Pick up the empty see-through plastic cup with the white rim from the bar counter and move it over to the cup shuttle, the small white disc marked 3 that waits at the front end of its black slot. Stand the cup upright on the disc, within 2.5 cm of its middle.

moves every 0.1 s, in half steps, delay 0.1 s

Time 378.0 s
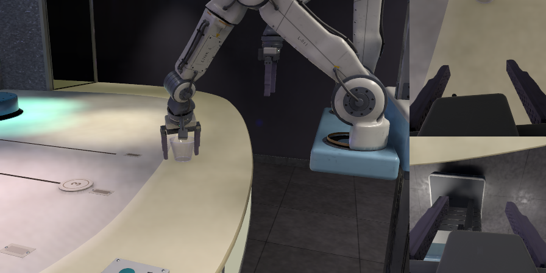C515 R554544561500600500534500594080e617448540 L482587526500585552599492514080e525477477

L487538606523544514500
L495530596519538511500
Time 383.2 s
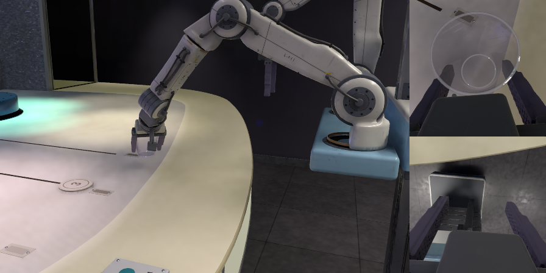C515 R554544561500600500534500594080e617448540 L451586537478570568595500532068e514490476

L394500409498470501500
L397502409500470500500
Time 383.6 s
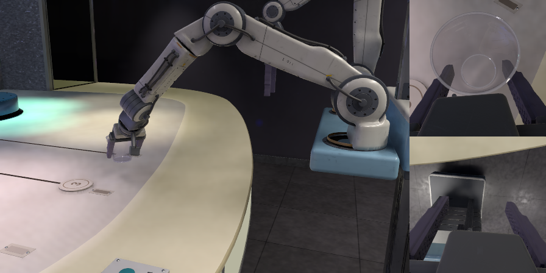C515 R554544561500600500534500594080e617448540 L437586525468571563590500544068e511493471

L398514411500470500500
L403522415500472500500
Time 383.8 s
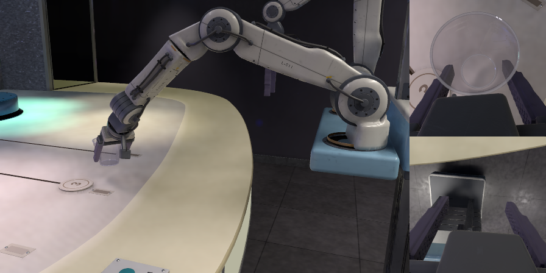C515 R554544561500600500534500594080e617448540 L427587516463571560585500553068e508499467

L413530423500478500500
L433536441
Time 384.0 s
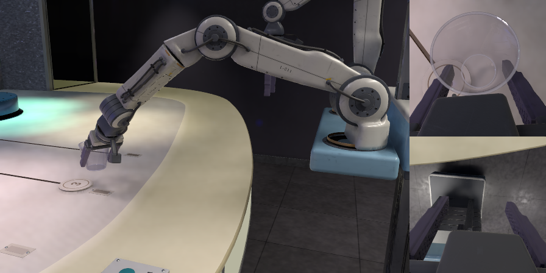C515 R554544561500600500534500594080e617448540 L419589510458571557581500559068e505504464

L454540458498492501500
L474536478
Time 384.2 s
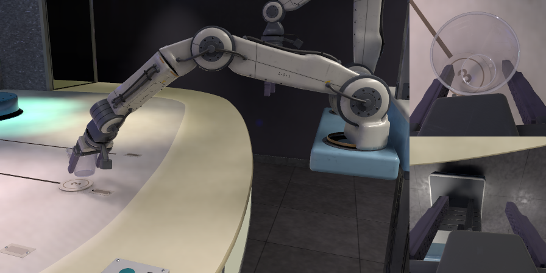C515 R554544561500600500534500594080e617448540 L414592505457571556578500562068e504509462

L487528491
L495518496
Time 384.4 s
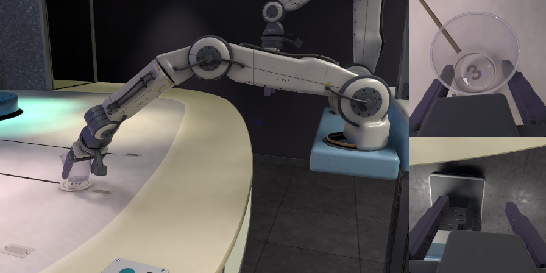C515 R554544561500600500534500594080e617448540 L412595503456571555578500563068e503512462

hold
hold
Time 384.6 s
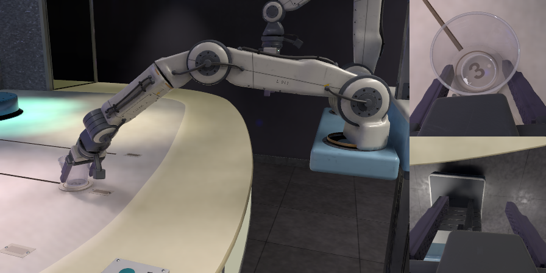C515 R554544561500600500534500594080e617448540 L411596503456571555578500563068e503513462

hold
hold
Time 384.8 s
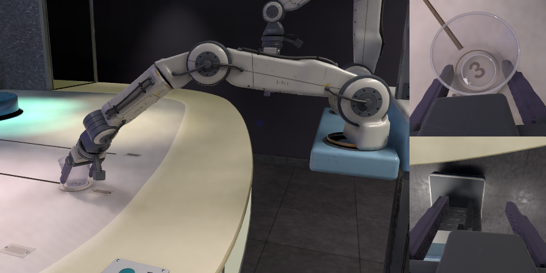C515 R554544561500600500534500594080e617448540 L411596503455571554578500563068e503513462

L501500502500500500512
hold
hold
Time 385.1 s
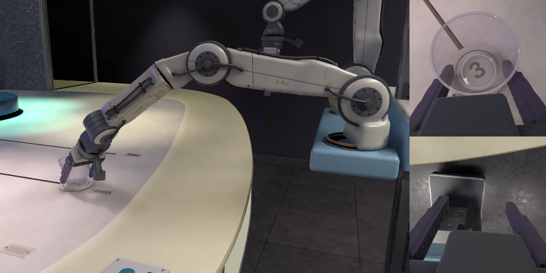C515 R554544561500600500534500594080e617448540 L411596503455571554578500563080e503513462

hold
L504492495
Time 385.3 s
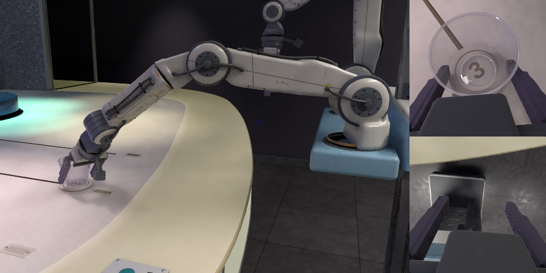C515 R554544561500600500534500594080e617448540 L412596503455571554578500563080e503513462

L512482485
L524462470
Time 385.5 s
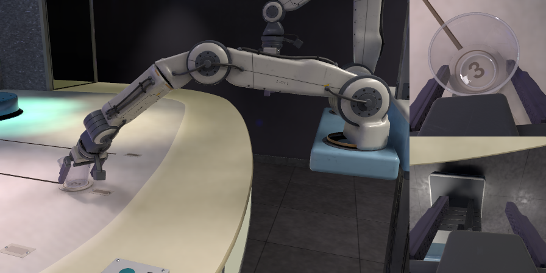C515 R554544561500600500534500594080e617448540 L412596503455571554578500563080e503513462

L536442453
L548420441
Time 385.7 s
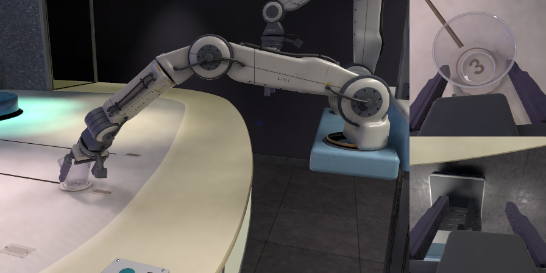C515 R554544561500600500534500594080e617448540 L414592500455571554578501563080e504506460

L557404430
L557394430
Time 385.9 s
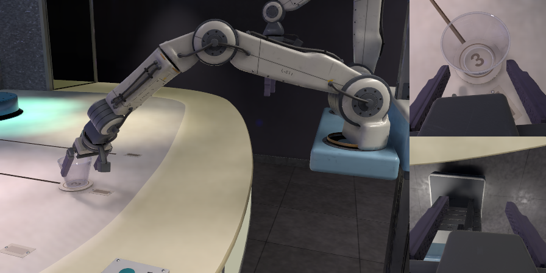C515 R554544561500600500534500594080e617448540 L418585494455571554577501563080e507498457

L553394438
L541404450
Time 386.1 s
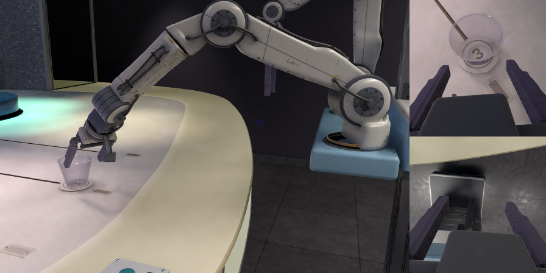C515 R554544561500600500534500594080e617448540 L423576489455571554577501563080e511489454

L529424464
L519448478
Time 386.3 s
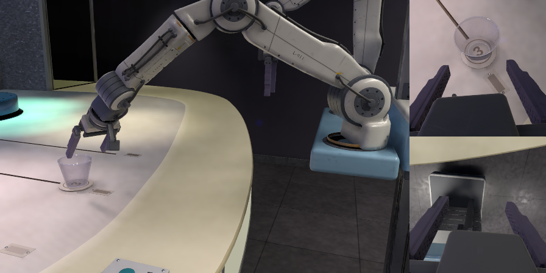C515 R554544561500600500534500594080e617448540 L425569486455571554578501563080e515483453

hold
hold
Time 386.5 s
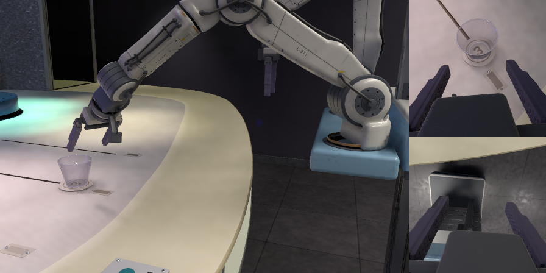C515 R554544561500600500534500594080e617448540 L426566485455571554578501563080e517481452

hold
hold
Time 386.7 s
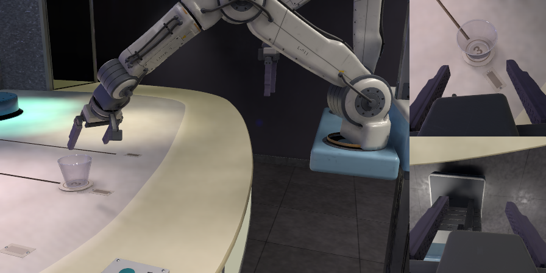C515 R554544561500600500534500594080e617448540 L427566484455571554578500563080e517481452

hold
hold
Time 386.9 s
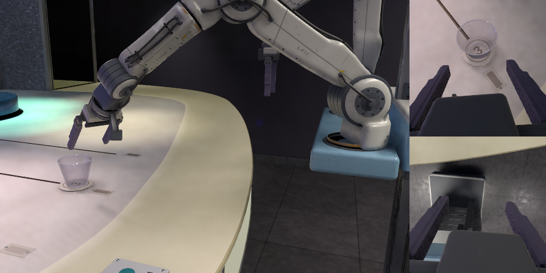C515 R554544561500600500534500594080e617448540 L427566484455571554578500563080e517481452

hold
hold
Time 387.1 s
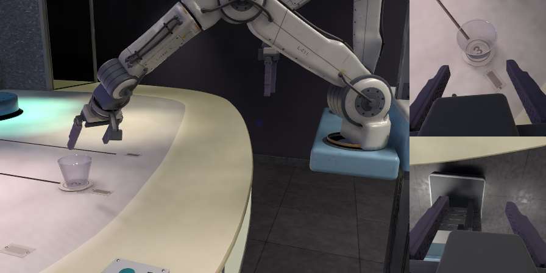C515 R554544561500600500534500594080e617448540 L427566484455571555578500563080e517481452

hold
hold
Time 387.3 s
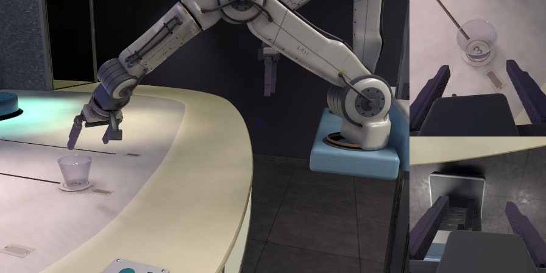C515 R554544561500600500534500594080e617448540 L427566484455571555578500563080e517481452

hold
hold
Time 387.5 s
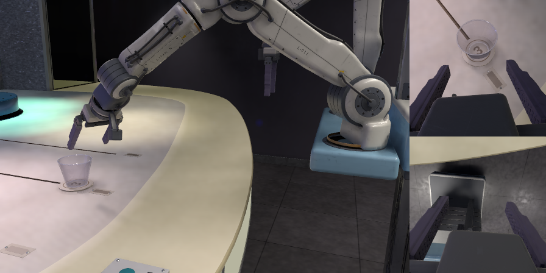C515 R554544561500600500534500594080e617448540 L427566484455571554578500563080e517481452

hold
hold
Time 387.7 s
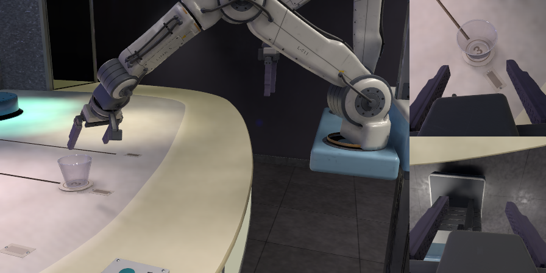C515 R554544561500600500534500594080e617448540 L427566484455571554578500563080e517481452

hold
hold
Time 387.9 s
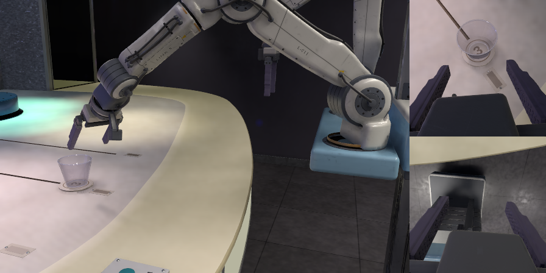C515 R554544561500600500534500594080e617448540 L427566484455571554578500563080e517481452

done
